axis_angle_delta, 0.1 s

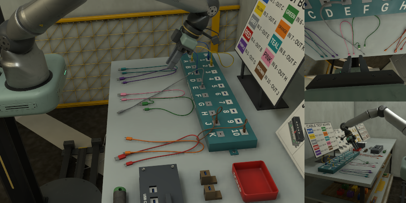R 542 -47 144, -53 0 -85, 0 -100 0, 23. Camera 432 -1041 656, 3 83 -55, 100 -7 -5

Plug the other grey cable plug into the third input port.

position: -0.4 -0.1 -0.2; rotation: -0.11 0.29 0.95 0.8; gripper: 2.6
